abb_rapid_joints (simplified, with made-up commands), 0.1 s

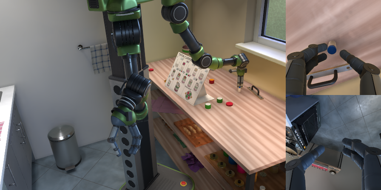R joints 47 9 133 -38 -89 -128, 351 -621 1179, 28 -42 -87, 36 88 -31, 36, tips 0 -27 145, 12 26 147, -12 26 147. L joints 59 24 59 -34 -60 -118, 328 733 834, 0 -1 -100, -33 95 -1, 25, tips 0 22 146, 12 -20 147, -12 -20 146. Torso joints 724. Base. Camera 867 -1156 1762, -55 70 -45, 81 57 -9
T_ROB_R: MoveAbsJ [46.6,9.4,133.1,-38.3,-89.0,-128.4], v10, fine, tool0;
T_ROB_R: g_MoveTo 35.9;
T_ROB_R: Set_thumb [0.0,-27.0,145.5];
T_ROB_R: Set_index [11.5,26.1,146.9];
T_ROB_R: Set_middle [-11.5,26.1,146.9];
T_ROB_L: MoveAbsJ [58.9,23.8,59.0,-34.4,-59.8,-118.3], v10, fine, tool0;
T_ROB_L: g_MoveTo 25.3;
T_ROB_L: Set_thumb [0.0,22.0,145.5];
T_ROB_L: Set_index [11.5,-20.4,146.6];
T_ROB_L: Set_middle [-11.5,-20.3,146.1];
Set_torso [724.0];
Set_base [0.0,0.0,0.0];

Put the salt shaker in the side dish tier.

T_ROB_R: g_MoveTo 36.0;
T_ROB_R: Set_thumb [0.0,-27.2,145.9];
T_ROB_R: Set_index [11.5,26.0,147.0];
T_ROB_R: Set_middle [-11.5,26.0,147.0];
T_ROB_L: MoveAbsJ [59.0,24.5,55.1,-35.6,-57.0,-116.1], v200, fine, tool0;
T_ROB_L: g_MoveTo 25.6;
T_ROB_L: Set_thumb [0.0,22.1,145.5];
T_ROB_L: Set_middle [-11.5,-20.4,146.0];
Set_base [-0.1,0.0,0.0];
